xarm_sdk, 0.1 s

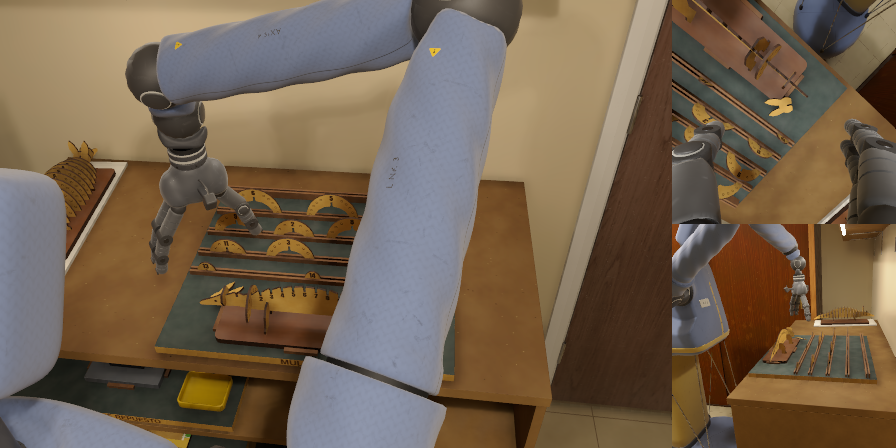R 646 70 157, 0 0 -100, -58 81 0, 152, tips 0 -91 177, 15 90 178, -15 90 178. Base. Camera -147 -307 905, 75 14 -65, 14 -99 -4
arm.set_servo_cartesian([646.4, 70.1, 157.2, 179.9, 0.3, -144.4])
arm.set_gripper_position(850)
arm.move_thumb(0.0, -90.8, 177.0)
arm.move_index(15.2, 89.7, 178.4)
arm.move_middle(-15.2, 89.9, 178.4)
base.move(0.0, 0.0, 0.0)

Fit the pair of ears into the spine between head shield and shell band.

arm.set_servo_cartesian([646.4, 70.2, 157.2, 179.9, 0.3, -144.4])
arm.move_thumb(0.0, -89.0, 176.6)
arm.move_index(15.2, 87.9, 178.2)
arm.move_middle(-15.2, 87.6, 178.3)
